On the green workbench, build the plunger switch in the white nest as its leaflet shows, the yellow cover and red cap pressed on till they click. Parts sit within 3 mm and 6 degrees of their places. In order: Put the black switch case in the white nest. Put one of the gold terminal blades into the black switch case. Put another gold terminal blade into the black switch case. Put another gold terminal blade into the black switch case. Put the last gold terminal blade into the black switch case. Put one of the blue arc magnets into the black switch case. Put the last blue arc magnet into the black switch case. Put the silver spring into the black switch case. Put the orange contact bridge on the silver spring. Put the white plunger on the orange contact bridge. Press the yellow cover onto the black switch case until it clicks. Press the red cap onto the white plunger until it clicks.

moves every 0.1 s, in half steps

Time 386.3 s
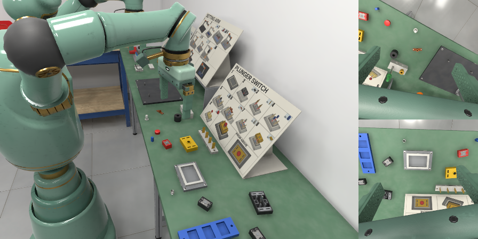C534 R501586390501600500447501585110e444533345 L462581481499600499447500585110e406535526

hold
B502498498
B506493493
R503500499 L501500498 B511487486
B516482479
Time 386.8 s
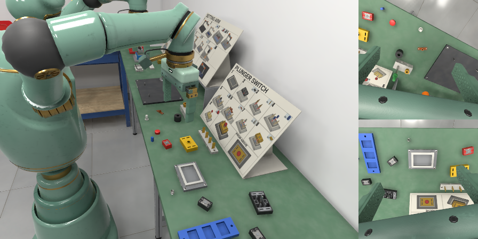C534 R504585385501600499450501587110e446533343 L467581477499600499450500587110e411535524

B520478474
B523475472
B524473471
B522474472
B520477474
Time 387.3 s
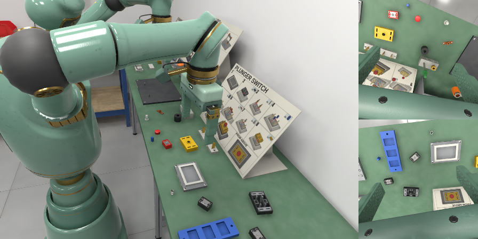C534 R516586364501600500460501591110e452533329 L489581460499600500460500591110e437535513

R496498500 B517482479
B512487486
B506493493
hold
hold
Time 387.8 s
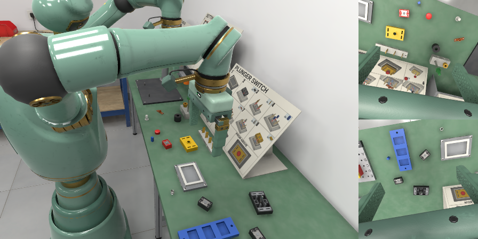C534 R519586357501600500463501593110e455533323 L496581453499600500463500593110e448535507

hold
hold
hold
hold
hold
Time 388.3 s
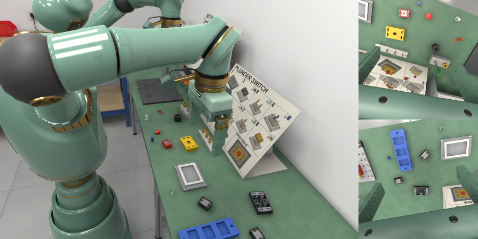C534 R519586357501600500463501593110e455533323 L495581453499600500463500593110e448535507

hold
hold
hold
R500500496500502500500
R499500488503504499500
R500504478505508498500
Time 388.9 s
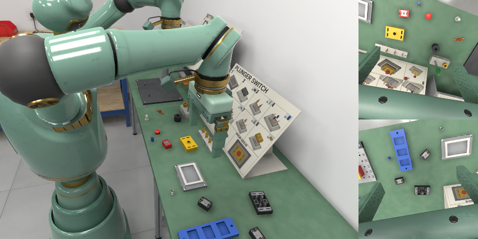C534 R519586355501600501465500594110e454533322 L495581454499600500463500593110e448535507

R501508467508512497500
R501512458510516498500
R502518452512518499500
R501526449512520499500e483548462
R501536449513520500500e487558460
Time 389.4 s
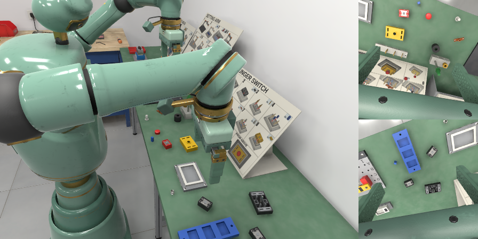C534 R519590344504599510479491597110e450543314 L495581454499600499463500593110e448535507

R502546452517520502500e489562463
R505554460518520505500e495568466
R506564470518518505500e504574470
R511570483517514506500e512576477
R514574498516510508500e523576485
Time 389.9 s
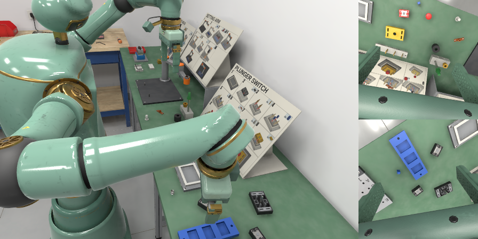C534 R521609334503596529498471596110e449562305 L495581453499600500463500593110e448535507

R520576514513506509500e533574492
R526572529511502510500e545572500
R529564539506500510500e552560508
R532556547503496508500e555546514
R534548553497492505500e558536523
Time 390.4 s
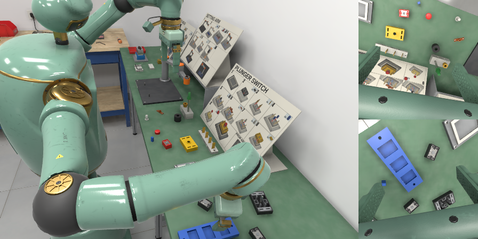C534 R530627344494593536500464593110e461580306 L495581453499600500463500593110e448535507

R537536555494492504500e560528528
R538524553490492502500e560512532 Le498498499
R537512546486490497500e558498531
R541500543482490495500e558486536
R539492533480492495500e550478534
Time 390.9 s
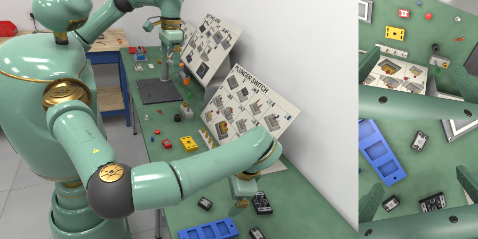C534 R541632357491597524492475597110e478582315 L495581454499600500463500593110e448535507

R534486522480494495500e540474531
R531480514479496492500e533470528
R529478508480496490500e525468526 Le498498499
R525476504484498492500e519470521 Le499500497
R521476499486500493500e513474518
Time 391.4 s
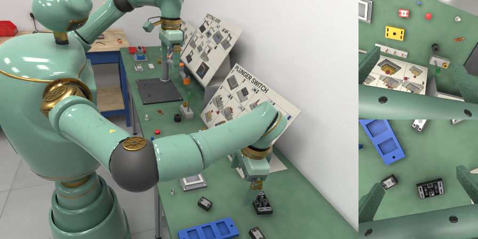C534 R549626359497600506488494599110e486574322 L495581454499600500463500593110e448535507

R516480499487500494500e509480513
R512484499491500496500e506486510
R505490498495500497500e504490506
hold
hold
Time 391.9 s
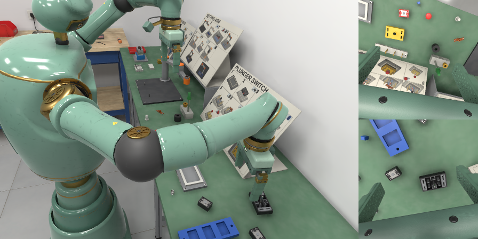C534 R551623359500600500488500599110e488570325 L495581454499600500463500593110e448535507

R500498500
hold
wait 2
R520504510500500500486 L486504524500496500500
R544510520 L472510551500492500500
R561518531 L463520573500492500500
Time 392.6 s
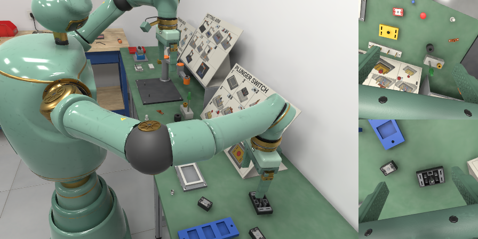C534 R556624361499600500488500599096e492570329 L492582459499600500460500592110e446535513

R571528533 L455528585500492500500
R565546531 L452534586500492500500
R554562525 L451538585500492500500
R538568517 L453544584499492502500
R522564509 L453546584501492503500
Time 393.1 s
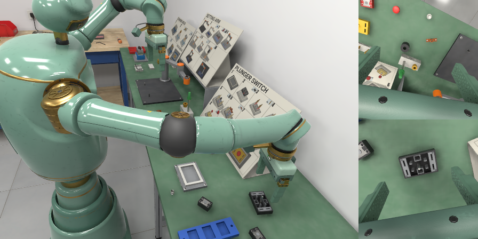C534 R572638368499600500488500599096e504576347 L480592482500600499454501589110e434540538

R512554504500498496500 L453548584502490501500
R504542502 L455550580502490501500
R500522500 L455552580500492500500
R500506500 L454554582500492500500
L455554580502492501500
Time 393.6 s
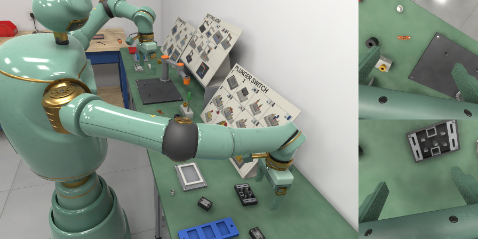C534 R574647368500600500487500599096e505581348 L467608507501600499446501584110e417551557

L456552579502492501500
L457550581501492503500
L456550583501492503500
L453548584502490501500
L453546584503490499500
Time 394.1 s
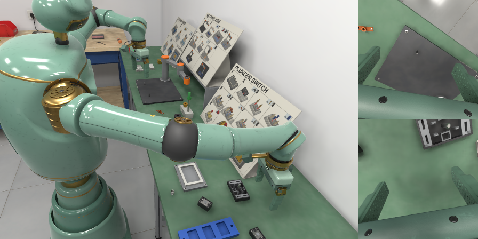C534 R574647368500600500487500599096e505581348 L455622529500600499439501579110e395564567

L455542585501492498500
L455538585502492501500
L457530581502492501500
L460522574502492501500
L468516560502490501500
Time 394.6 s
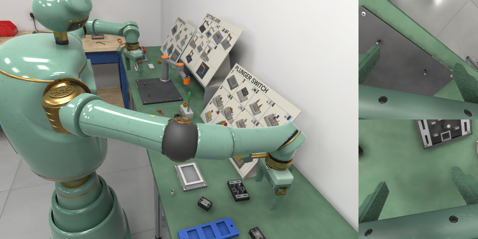C534 R574647368501600500487500599096e505581348 L443631551500600499433501574110e374577568

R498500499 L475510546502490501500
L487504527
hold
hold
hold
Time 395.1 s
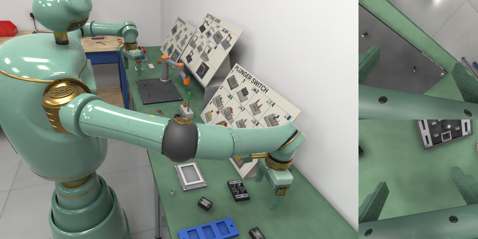C534 R573647368501600500487500599096e505581348 L441632555500600500431500572110e370580567

R500470500e501478503
R500440500e498468499
R497428501e497470496
R498432499e497470501
R500432500
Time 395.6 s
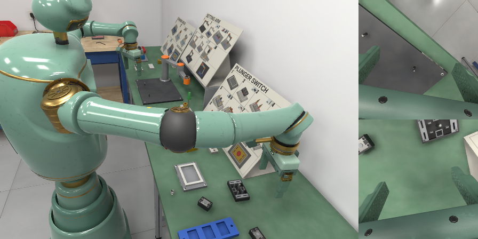C534 R574631368501600500487500599096e504573348 L441632555500600500431500572110e370580567

R500436500 L498500499
R498462499
R500486500
hold
hold
